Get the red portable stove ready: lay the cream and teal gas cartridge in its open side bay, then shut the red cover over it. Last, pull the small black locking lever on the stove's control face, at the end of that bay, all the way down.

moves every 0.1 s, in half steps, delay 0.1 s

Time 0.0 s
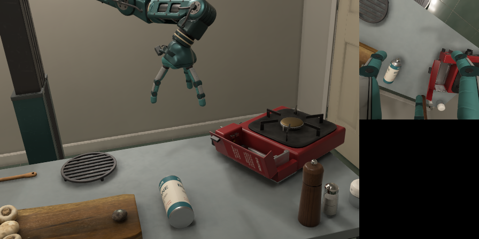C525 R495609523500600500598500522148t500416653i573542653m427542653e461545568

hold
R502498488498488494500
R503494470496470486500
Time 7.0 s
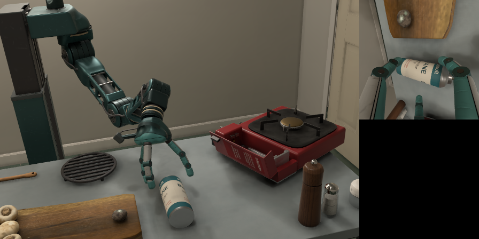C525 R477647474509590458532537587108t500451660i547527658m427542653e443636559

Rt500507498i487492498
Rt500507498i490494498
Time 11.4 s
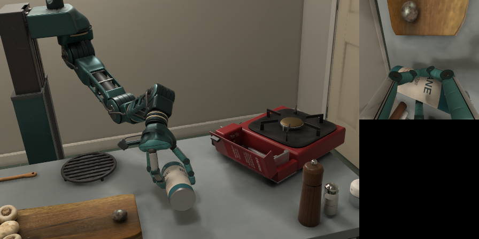C525 R480648469509590458531538587041t500497650i508504647m436537655e445630557

R555416542502488500500
R569428550500486500500
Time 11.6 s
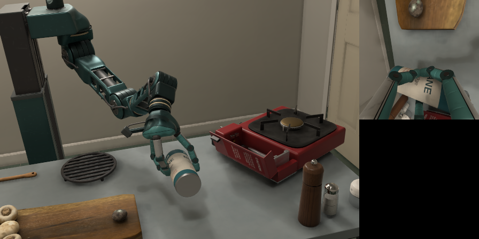C525 R485639472511590459529537588041t500497650i508504647m436537655e447626557

R580446558500486500500
R586464562502484500500
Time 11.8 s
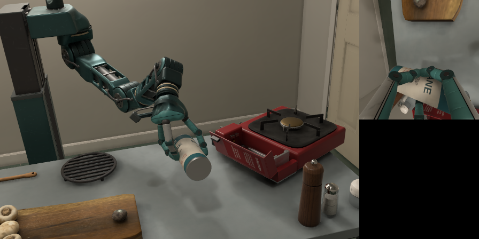C525 R492631477513590459524537590041t500497650i508504647m435537655e452621558

R588472564500482498500
R588480564500482498500
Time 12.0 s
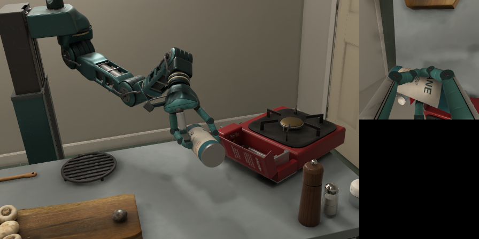C525 R503627485515591461517537591041t500497650i508504647m435537655e458616563

R590484564500482498500
R590488564502482500500
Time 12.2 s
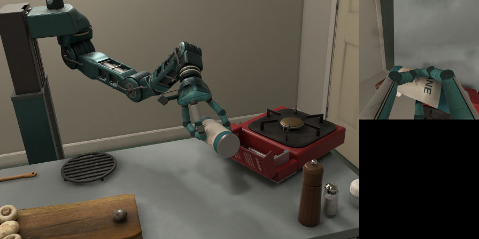C525 R510626490517591461513537592041t500497650i508504647m435537655e460615565

R590494566502484500500
R590498566500482498500
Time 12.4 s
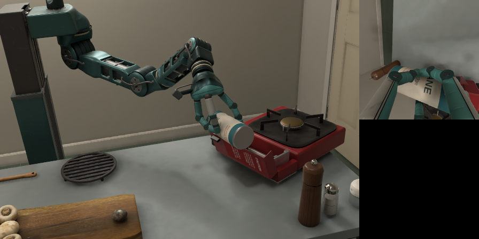C525 R520625496519591463507537593041t500497650i508504647m435537655e464611569

R588506564500482498500
R576532556502484498500
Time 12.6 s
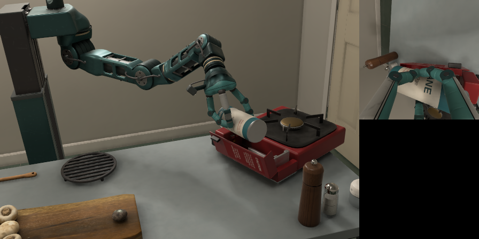C525 R532625505522591464499537593041t500497650i508504647m435537655e469605575

R559558544502488498500
R535574523500494500500
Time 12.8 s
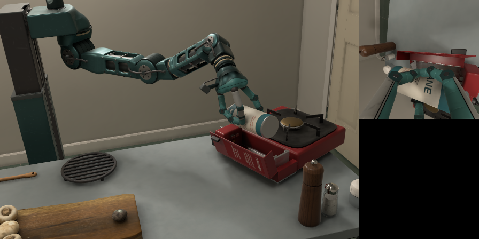C525 R538627509524591466496536593041t500497650i508504647m435537655e470604577

R514566508
R502546502
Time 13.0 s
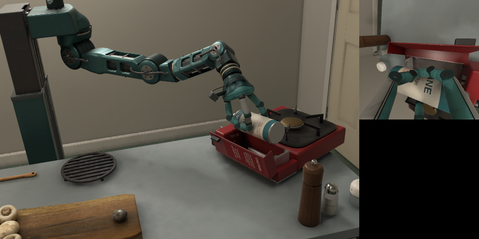C525 R543635512524591466493536593041t500497650i508504647m435537655e471606579

R498524500
hold
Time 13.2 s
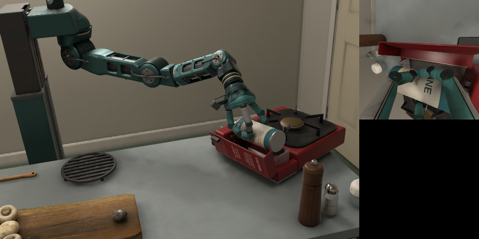C525 R543641512524591466493536593041t500497650i508504647m435537655e471609580

hold
hold
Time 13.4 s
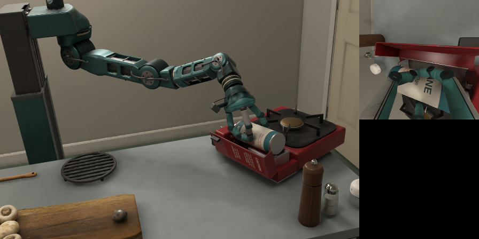C525 R543643512524591466493537593041t500497650i508504647m435537655e471610579

hold
hold
hold
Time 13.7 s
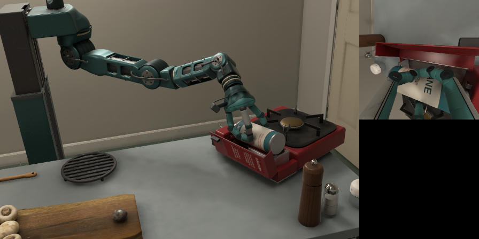C525 R543642512524591466493536593041t500497650i508504647m435537655e471610579

R498496502
hold
hold
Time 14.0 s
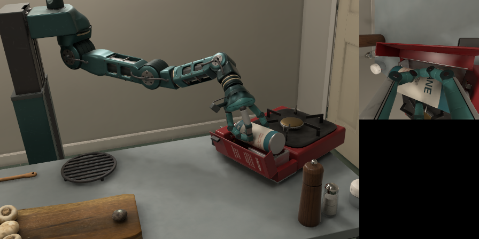C525 R543642512524591466493536593041t500497650i508504647m435537655e471610579

hold
R498512502
R498526502
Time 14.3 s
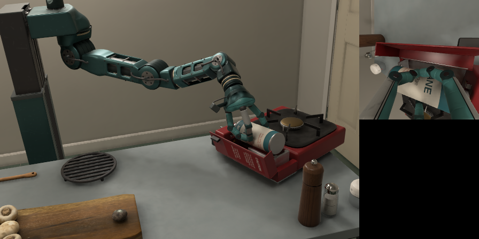C525 R543642512524591466493536593041t500497650i508504647m435537655e471611579

R498538502
R500536500
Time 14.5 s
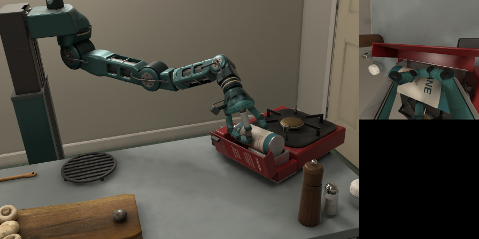C525 R543645513524591466493536593041t500497650i508504647m435537655e471613580

R500534500
R500524500500498498500
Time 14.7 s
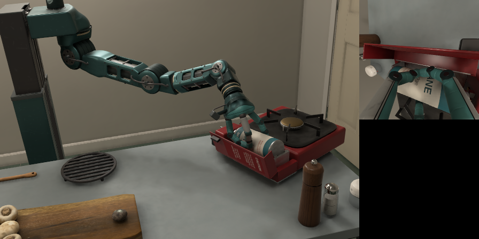C525 R543651513524591466493536593041t500497650i508504647m435537655e470616580

R500516502
R500512502
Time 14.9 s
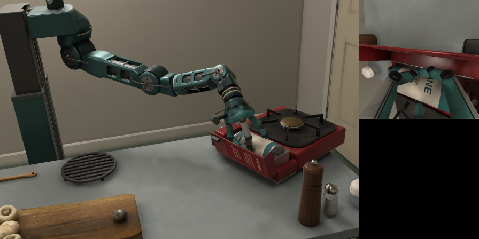C525 R543653513525591466492537593041t500497650i508504647m435537655e470618580

R502504502502498500500
hold
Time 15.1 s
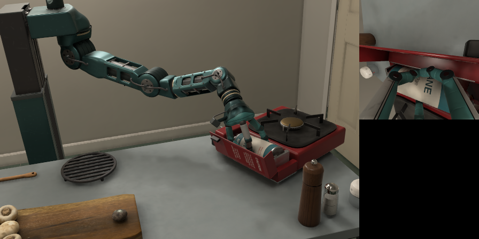C525 R543655513525591466492536593041t500497650i508504647m435537655e470618580

hold
hold
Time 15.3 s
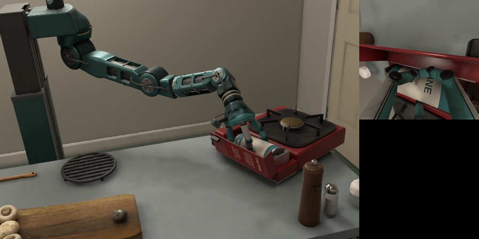C525 R543655513525591467491536593041t500497650i508504647m435537655e470617580

Rt500497500i506504505m500500498
Rt500490499i508504505m494503495
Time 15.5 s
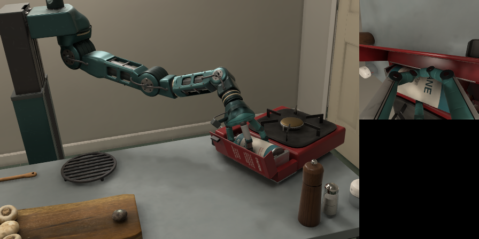C525 R543655513525591467491536593041t500497650i508504647m435537655e470617580

Ri507504505
Rt500490499i506504503m494503495
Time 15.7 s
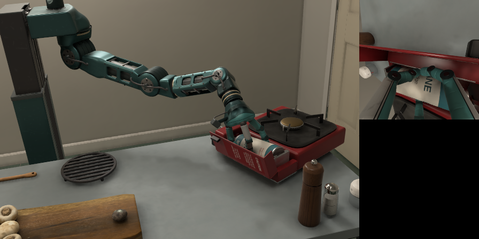C525 R543654513525591467492536593049t500491649i512507651m435538653e470617580

Rt500490503i508505504m493504496
R500504502500500500500t500493503i510506504
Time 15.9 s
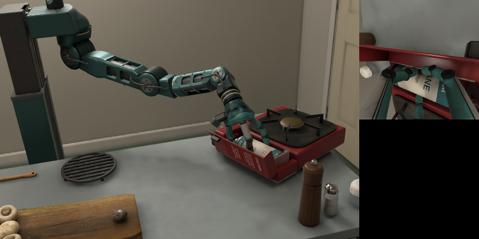C525 R543654513526591467492536593053t500487649i513507651m434538651e470617580

Rt500497503i512507505m494503500
hold
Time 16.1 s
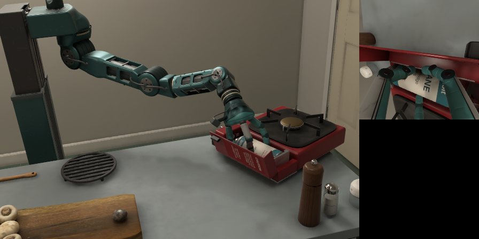C525 R543654513526591467492536593058t500481651i514508652m433538650e470617580

hold
hold
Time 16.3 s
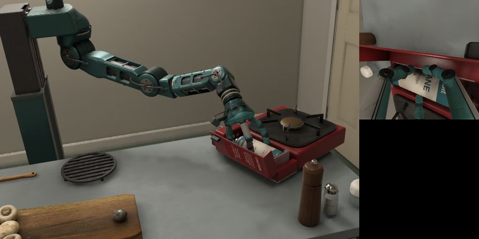C525 R543653513526591467492536593059t500480652i515508652m433539652e470618580

R500492500
R500474498
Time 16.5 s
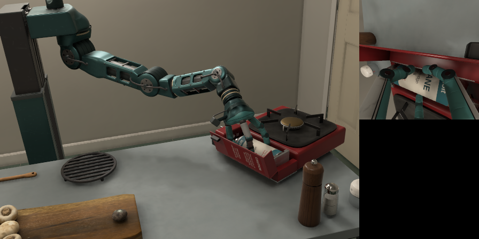C525 R543653513526591467492536593060t500480653i515509653m433539652e470618580

R502444500498496500500
R500422502498490500500i493496497m504498501
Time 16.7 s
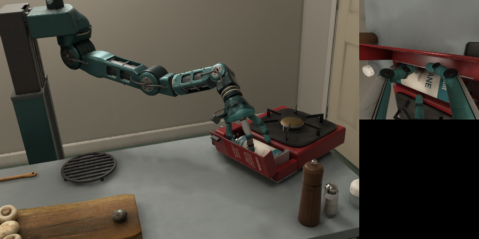C525 R543648513526591467491536593070t500480653i524514656m429541651e470615580

R488414498498484498500
R472422491502484494500m504497502
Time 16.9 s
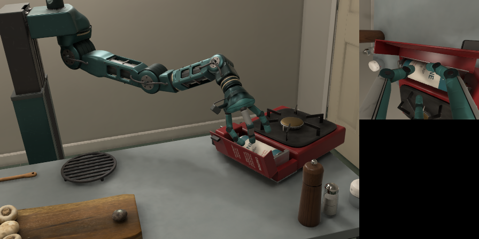C525 R543641513527591467487537592065t500480653i521512655m431540652e470614579

R447452475508490488500
R429478464513496482500
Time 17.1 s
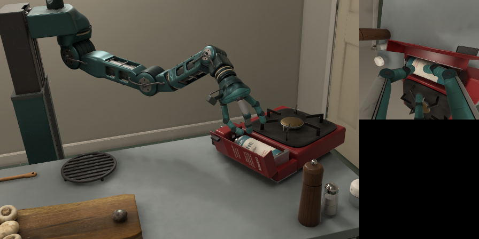C525 R540633512532590470483537591060t500480653i516509653m434538653e469616577

R425514464517498480500
R437534472515498480500
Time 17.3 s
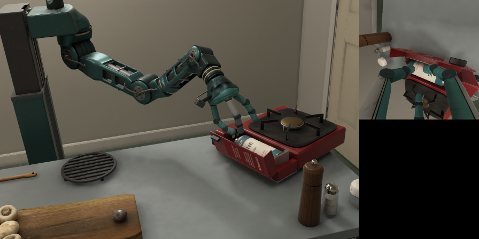C525 R530633507540588476485532594060t500480653i516509653m434538653e461625571

R466552485512500486500
R492556496508500490500
